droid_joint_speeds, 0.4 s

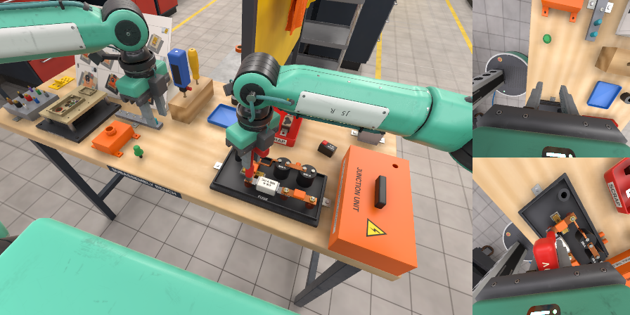R joints 88 5 -86 100 -92 94 -146, 463 104 121, 0 0 -100, 87 -49 0, 21. L joints 123 68 -119 119 102 -86 -47, 482 355 170, 0 0 -100, 100 -7 0, 34. Torso joints 656. Base. Camera 128 27 542, 60 20 -77, 32 -95 0

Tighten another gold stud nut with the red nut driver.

[-0.04, -0.01, 0.04, 0.00, -0.02, 0.03, 2.17, 1.00, 0.00, 0.00, 0.00, 0.00, 0.00, 0.00, 0.00, 0.69, 0.000, 0.000, 0.000, 0.000]
